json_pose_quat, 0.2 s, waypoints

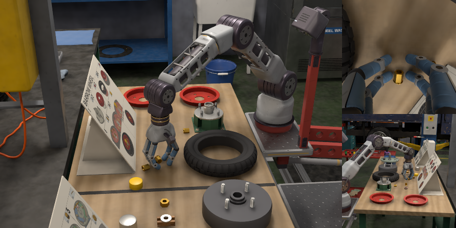R 828 441 15, 0 1 -100, 90 43 1, 24, tips 18 -20 146, 18 20 147, -18 20 147, -18 -21 146. Base. Camera 869 1739 866, -5 -89 -46, -100 6 -1
{"arm": {"position": [0.828, 0.441, 0.015], "rotation": [0.001, -0.533, -0.846, -0.006], "gripper": 0.024, "thumb": [0.018, -0.020, 0.146], "index": [0.018, 0.020, 0.147], "middle": [-0.018, 0.020, 0.147], "ring": [-0.018, -0.021, 0.146]}, "base": [0.000, 0.000, 0.000]}

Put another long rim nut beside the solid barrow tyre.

{"arm": {"position": [0.828, 0.441, 0.013], "rotation": [0.004, -0.533, -0.846, -0.002], "gripper": 0.016, "thumb": [0.018, -0.016, 0.146], "index": [0.018, 0.015, 0.147], "middle": [-0.018, 0.015, 0.147], "ring": [-0.018, -0.017, 0.146]}}
